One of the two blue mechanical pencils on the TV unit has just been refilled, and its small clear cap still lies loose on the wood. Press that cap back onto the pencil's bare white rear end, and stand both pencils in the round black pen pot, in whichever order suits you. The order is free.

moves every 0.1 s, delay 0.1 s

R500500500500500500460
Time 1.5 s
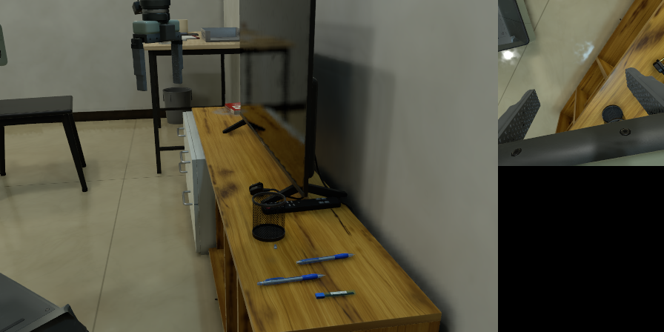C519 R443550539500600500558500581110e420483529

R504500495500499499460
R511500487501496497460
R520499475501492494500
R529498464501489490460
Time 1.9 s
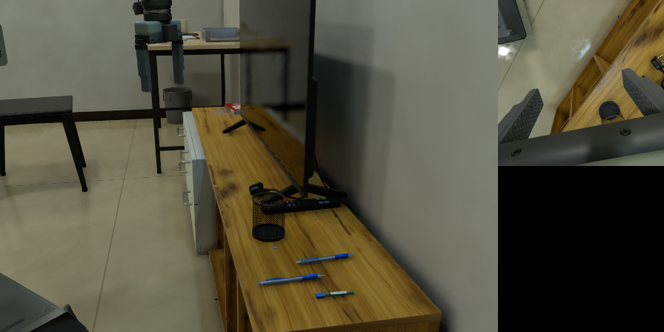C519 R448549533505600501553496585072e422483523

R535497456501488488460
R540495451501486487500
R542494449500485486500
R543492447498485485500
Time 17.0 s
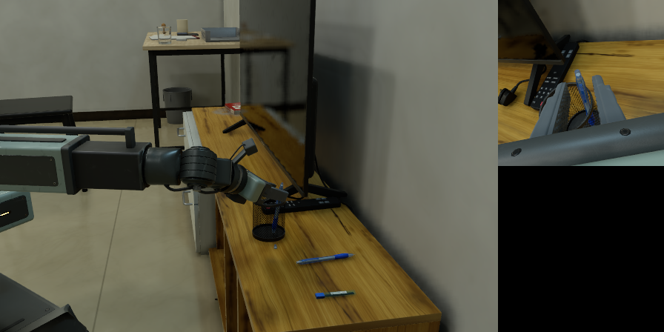C519 R513605504563545563563516424030e445575464

R487498481492496491500
R493502483485493487500
R501506489479490484500
R505508491476488483500
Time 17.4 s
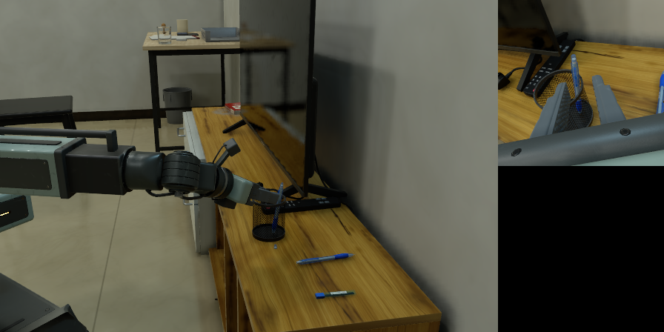C519 R509605496566545560570492429030e440575460

R505509492475488483500
R506509492476488484500
R506510493475487485500
R507510493475487485500
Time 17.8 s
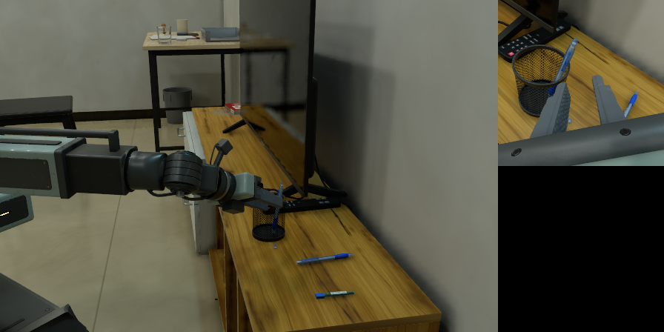C519 R511609493567551555575451455030e442575461

R507509493475486486500
R507510493475486487500
R507510493475486487500
R507509493475485487500
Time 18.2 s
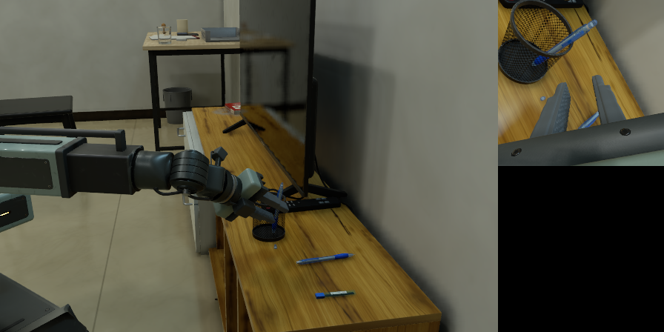C519 R514613490567557548567426495030e445575462

R507509492474484488500
R507510492474484489500
R508509493475484490500
R508508492475484491500
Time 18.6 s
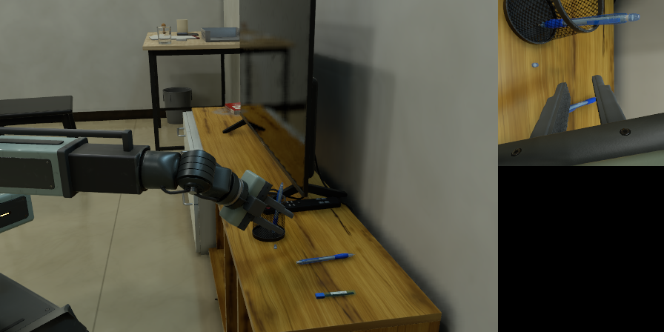C519 R518617486567563540549422540030e449575463

R508508492474484491500
R508508493474483492500
R508508493474482493500
R508508492474482494500
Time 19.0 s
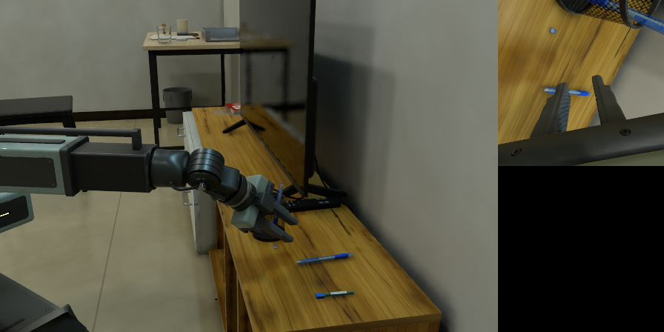C519 R521621483566568533527438574030e452575465

R508507492475482494500
R508507493476483495500
R508507493477484495500
R507506493480485496500
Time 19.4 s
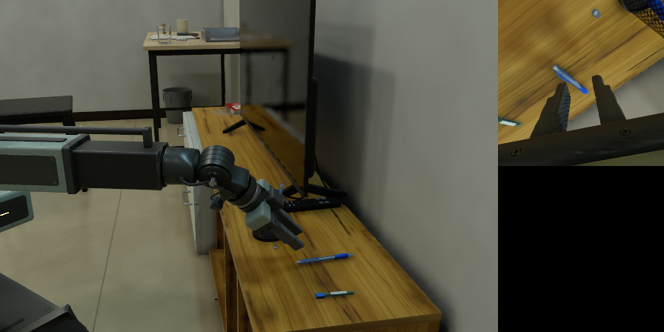C519 R524624480564573523499470595030e457575467

R505504495484487498500
R504502497488491499500
R503502498491494499500
R501501498
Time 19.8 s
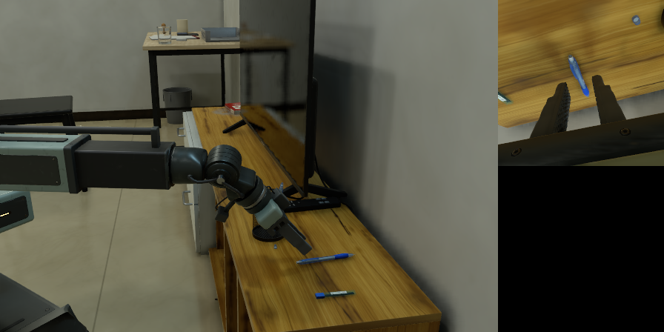C519 R527626477563576516478498597030e460575469

R500500499499499500500
hold
hold
R500503500499500503500
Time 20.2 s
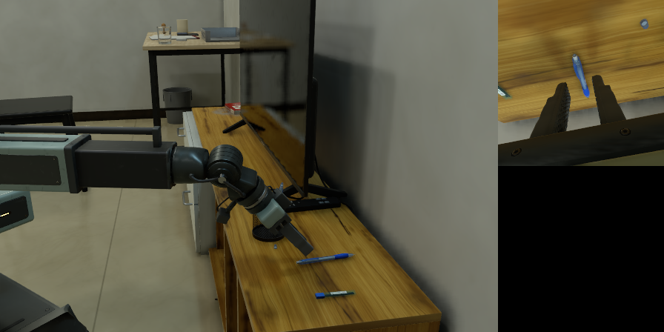C519 R527626477563576516476500597030e460575469

R500507500499500505500
R501510500498501507500
R501513500498501509500
R500513500498500510500
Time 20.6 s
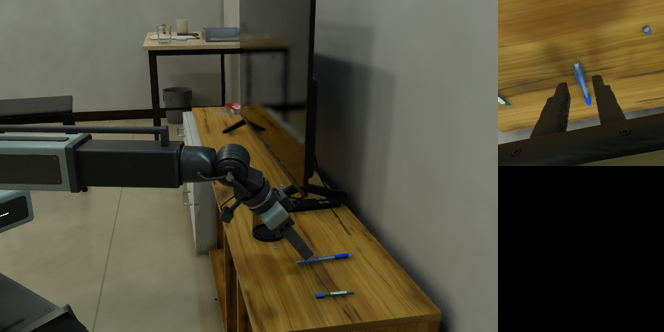C519 R528631477555582513476500597030e466575470

R500511500498500509500
R500508500498500507500
R500505501498500505500
R500503501
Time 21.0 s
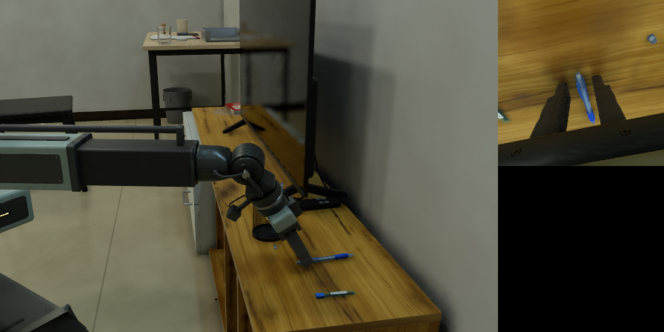C519 R528634477546588511476500597030e472575472

R500501500500500501500
R500500500
hold
R500499500500500500476
R500499500
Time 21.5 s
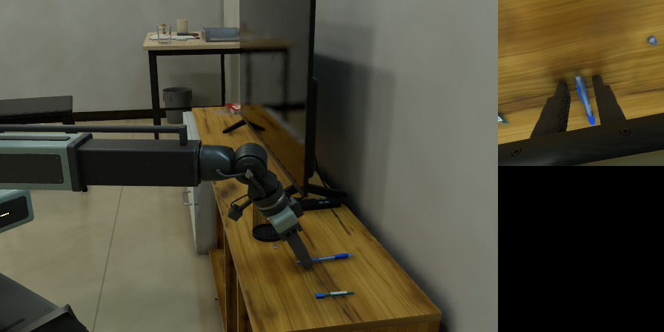C519 R528635477545588511476500597030e472575472

hold
hold
hold
hold
hold
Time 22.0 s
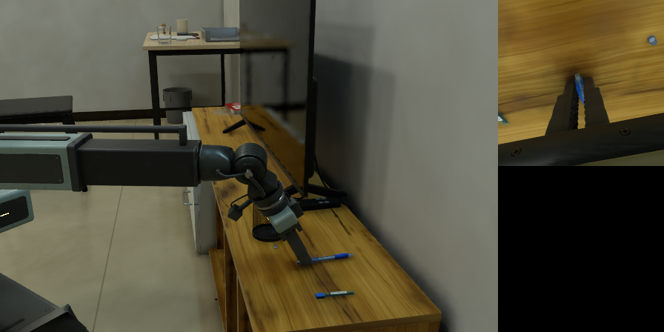C519 R528635477546588511476500597010e472575472

hold
R501493500500500495500
R501486500502500489500
R497478500508500484500
R493471501514501482500
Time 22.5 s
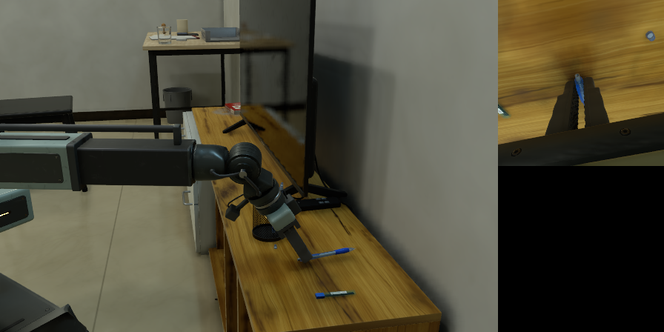C519 R528631477555583513476500597010e464575469

R487470501521506488500
R483474502528510495500
R482478502530511500500
R482481502531512503500
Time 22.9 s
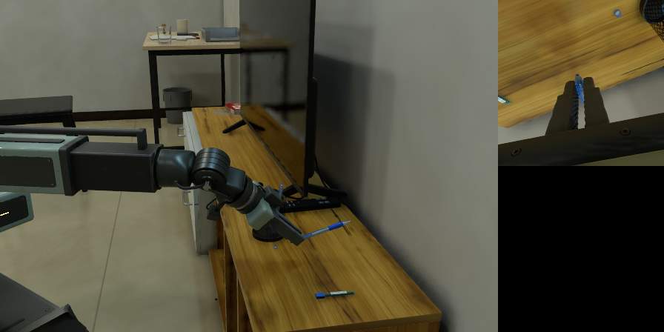C519 R522619478569565532486470594010e449575460

R482481503530512506500
R481482503530511508500
R482482503530510509500
R483482503529510510500
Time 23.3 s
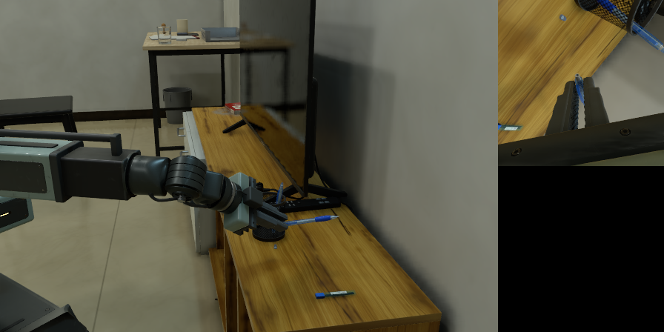C519 R513611479571553547506430571010e441575453

R483482504529509511500
R483482504529509512500
R483481505529508513500
R483481506529507514500
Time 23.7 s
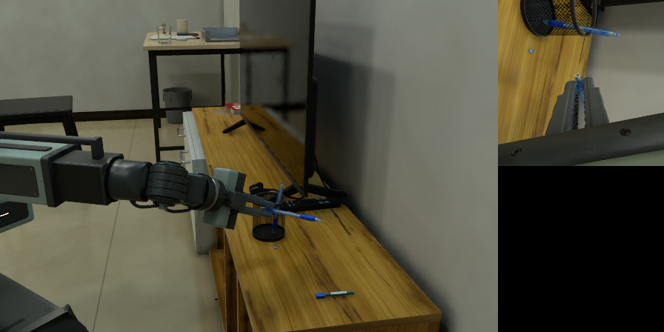C519 R507604481570543556526411537010e435575449

R485481506528506514500
R486480508528505515500
R486480511528505516500
R488480514527504516500
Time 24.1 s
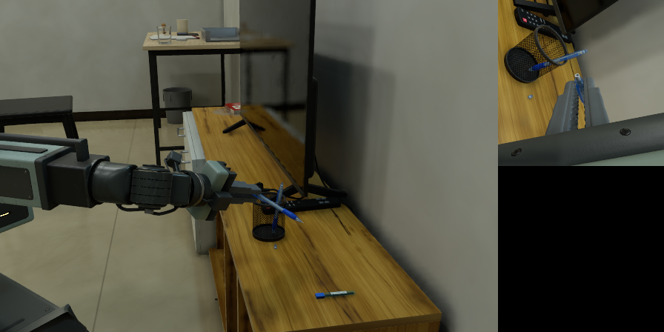C519 R499595484568530567550414487010e429575447

R491480518527503517500
R494480522528502518500
R497481526527501519500
R499483527524500518500
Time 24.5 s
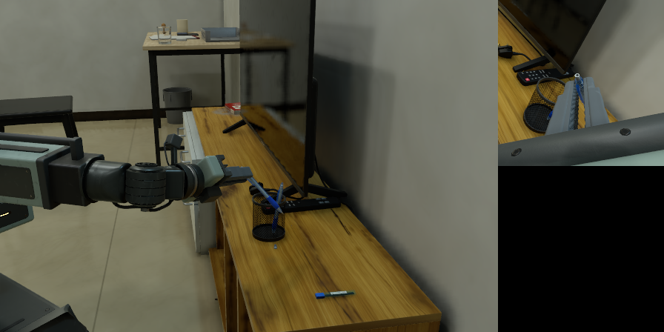C519 R495587493565517574568444453010e428575451

R500485524521500516500
R500488522517500514500
R501491517512499510500
R501494512508499507500
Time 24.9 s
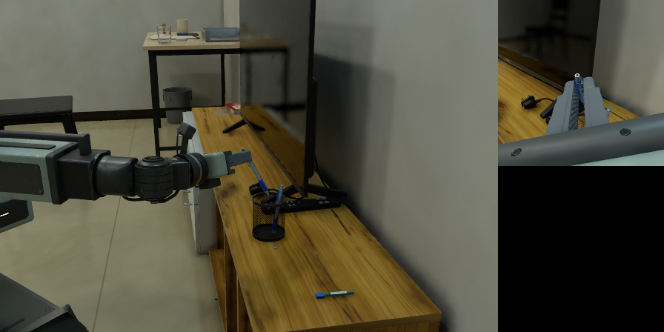C519 R495581504562509578578477441010e430575457

R501497506504500504500
hold
hold
R501504501498500501500
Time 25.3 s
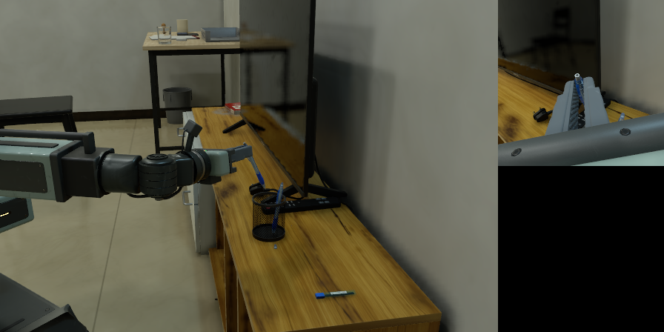C519 R496580506561507579579484440010e430575458

R502509503497500503500
R504516505495500505500
R505523507493500507500
R506527510491500508500
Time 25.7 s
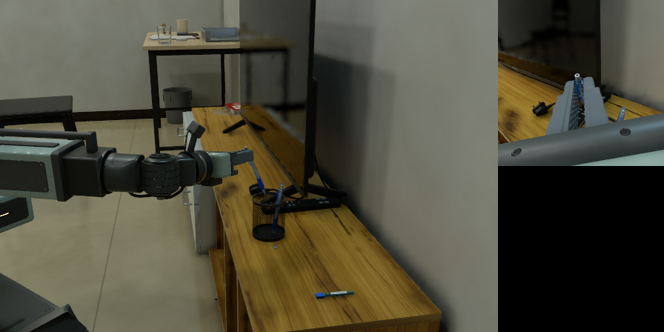C519 R497586508560515578580485441010e433575460

R506530511490500509500
R506530510490500509500
R505528510490500508500
R505523509491500507500
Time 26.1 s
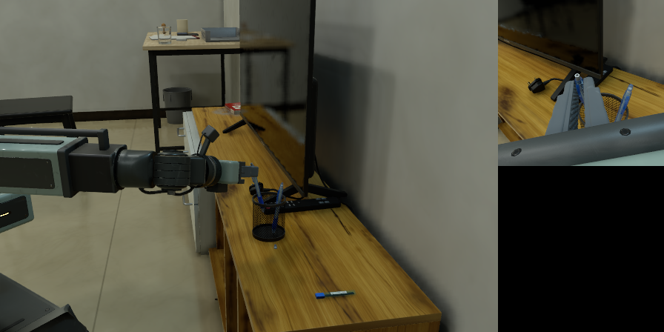C519 R500598512557534575581488443010e437575466

R504518507493500505500
R503514505495501504500
R502509503496501503500
R501505502
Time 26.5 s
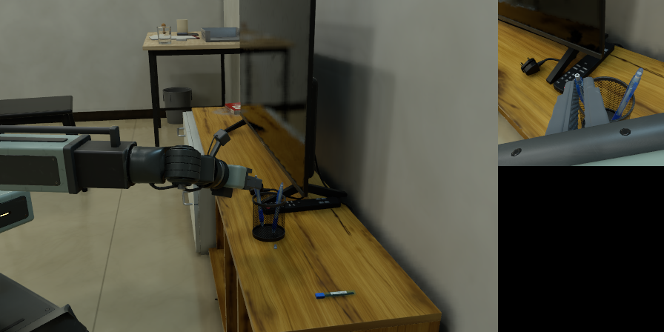C519 R502605515555545571582489444010e440575470

hold
hold
hold
R499499499500500500514
hold
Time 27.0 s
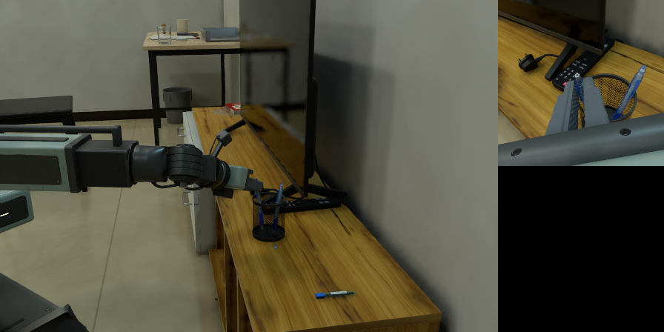C519 R502606516555546570582488444010e440575471

R500500500
hold
hold
hold
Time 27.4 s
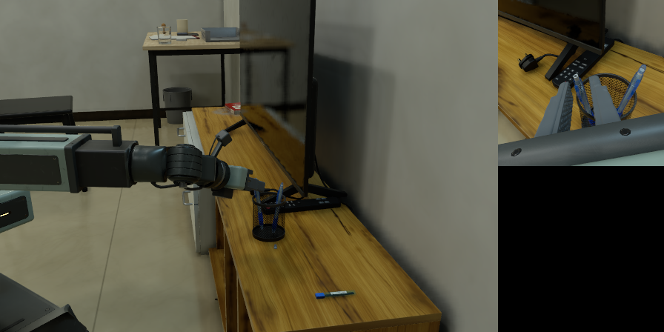C519 R502606515555546570582488444024e440575471

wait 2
R495497494501499500500
R490494486502499498500
R488494481499497494500
R488497478494493490500
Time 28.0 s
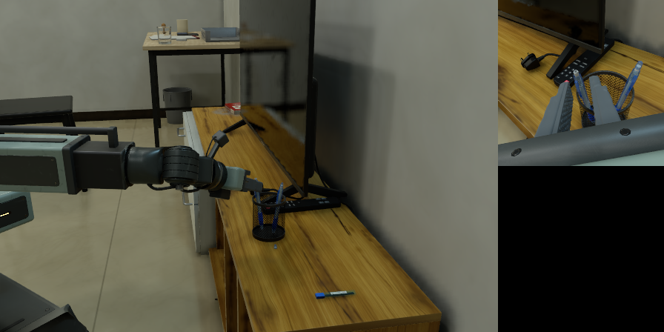C519 R499605511555544571582487445024e436575466

R493500482489487485500
R499503488485483481500
R503504492483482479500
R503504492483482479500
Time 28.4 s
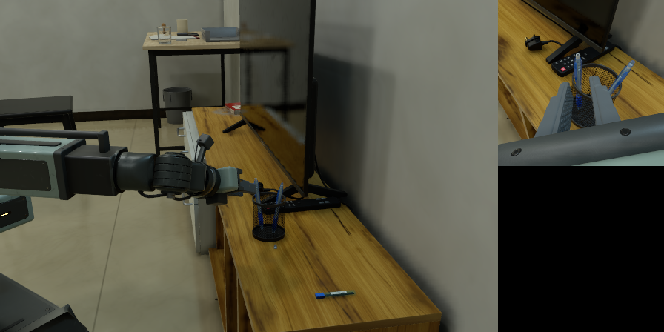C519 R496605504550544574585457468024e439575459

R503504493484482479500
R504504494485481478500
R504505494486481478500
R504505494486481478500
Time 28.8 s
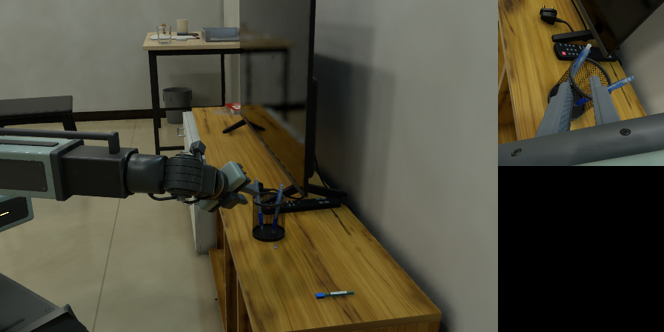C519 R498607501544547576569428505024e445575455

R505504494486481477500
R505503494486481477500
R504504495487480477500
R504504495487480478500
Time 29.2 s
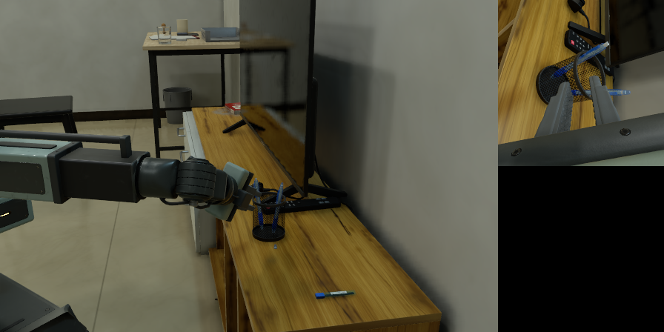C519 R500608499539549578539415534024e449575452

R505504495488481478500
R505503495488480477500
R505504496488479477500
R505505496489480477500
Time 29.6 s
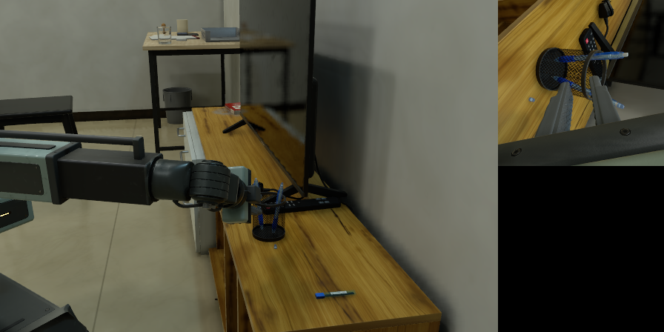C519 R502610496531552579489419558024e458575449

R505506496489479477500
R505507496490479478500
R507508497490479478500
R507509499489478479500
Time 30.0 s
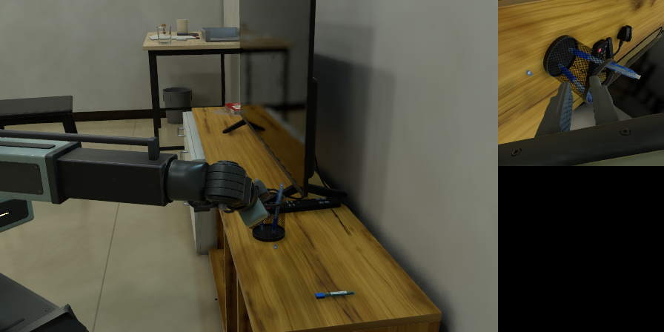C519 R504613495524556579445441559024e465576447

R508509500489477479500
R508510501489477479500
R509510502490478481500
R509510502490478482500
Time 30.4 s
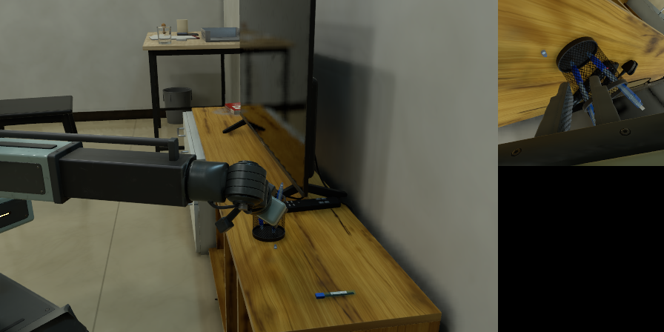C519 R508617495516562577413472541024e474575449

R508510502491480485500
R506508502494484488500
R505506502496488491500
R504504501497492494500
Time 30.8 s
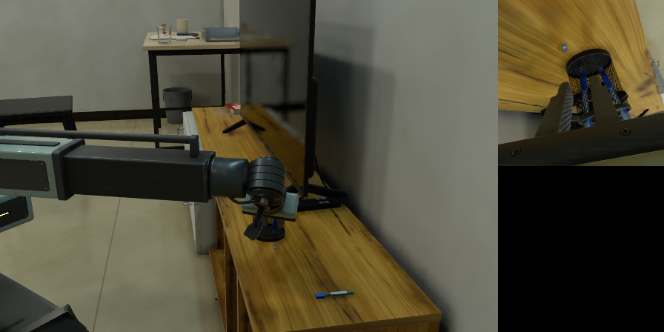C519 R511621496509568573401496516024e481575452

R502502501498496497500
hold
hold
hold
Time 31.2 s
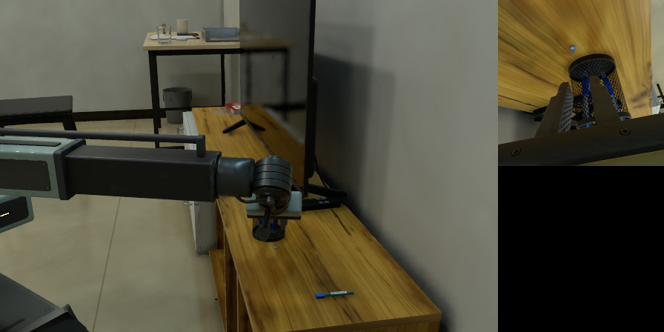C519 R512622496507570571401500510024e482575453

R500502499
R500507499e501507500
R500511500e501511500
R500511500e501511500
hold
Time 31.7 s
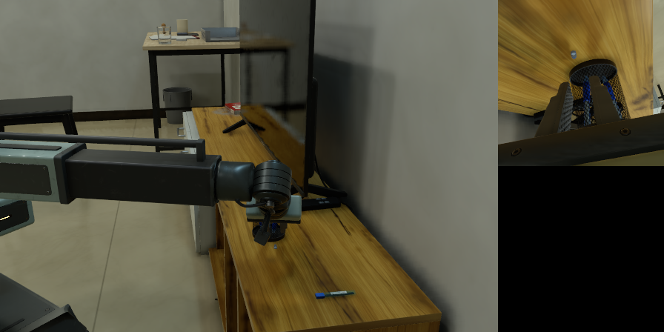C519 R512626496508570571401500511024e482579453

hold
R500500500
R500503500498499500500
R500506500496499500500
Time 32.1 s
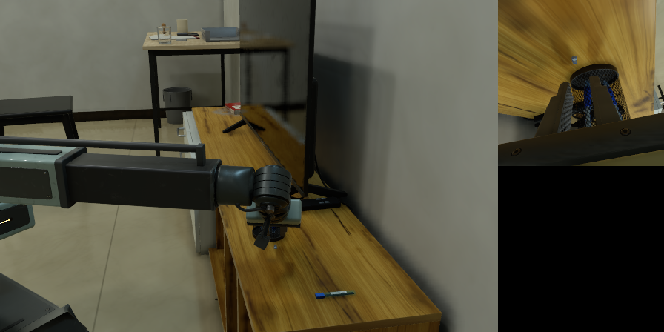C519 R512627496507570571401500510024e483579453

R500509500494500500500
R500512499492500501500
R500512499492500501500
R501511500492500501500
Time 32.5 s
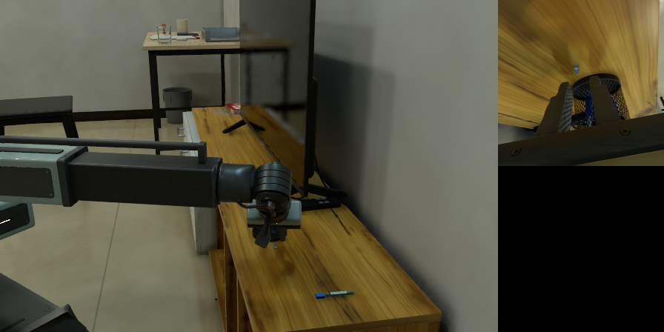C519 R512631496506577564400500510024e483579457

R500508500494500500500
R500505500496500500500
R500503500
hold
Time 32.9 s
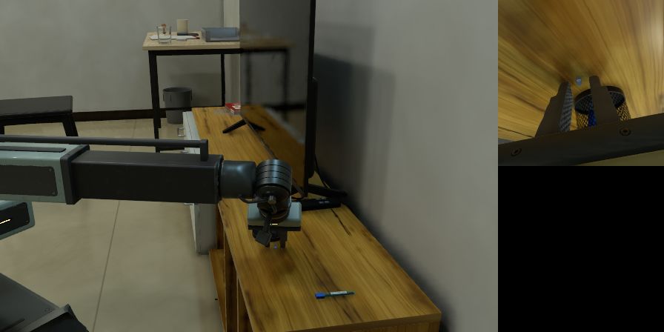C519 R512634495506581558400500510024e483579460

hold
R500500500500500500476
hold
hold
hold
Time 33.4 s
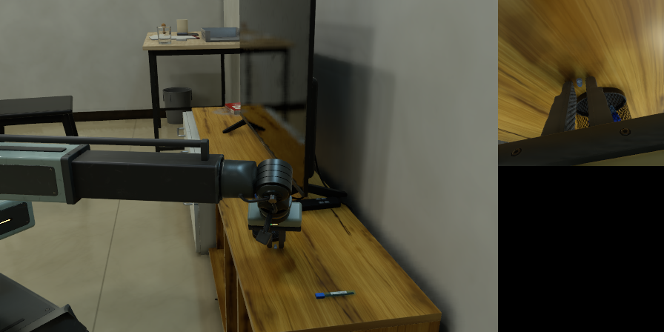C519 R512634496506582557400500510006e484579460

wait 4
R500498500
R500494500e499494500
R500487500e499487500
R500481500e499482499
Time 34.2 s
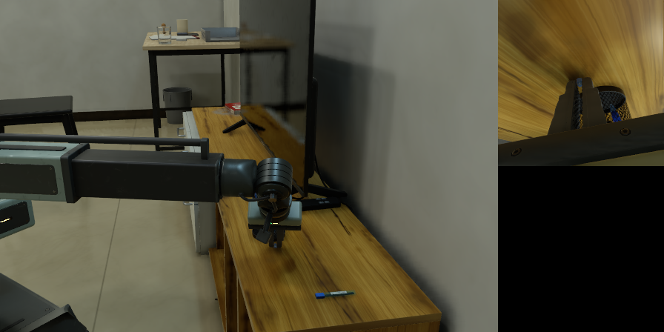C519 R512632496506582557400500510006e484577460

R500475500e499479498
R500472500e499479496
R500473500e499478497
R500474500e499479499
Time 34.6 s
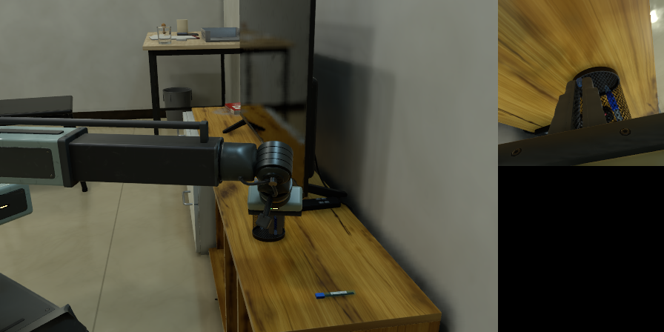C519 R512623495506581559400500510006e483569460

R500474500e499479499
R500475500e499479500
R500475500e499479500
R500475500e499479500
